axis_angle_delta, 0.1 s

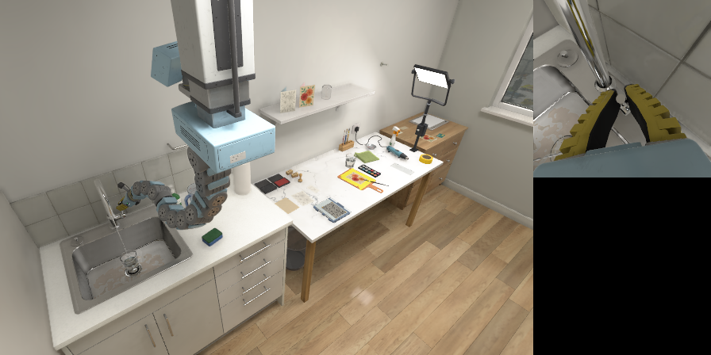R 715 309 284, 54 56 -64, 80 -58 17, 8. Base. Camera -769 380 1361, 67 -47 -58, -58 -82 0

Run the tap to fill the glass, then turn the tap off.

position: -1.2 0.2 -0.5; rotation: 0.03 0.97 0.22 1.1; gripper: 0.2
base: 0.0 0.0 0.0
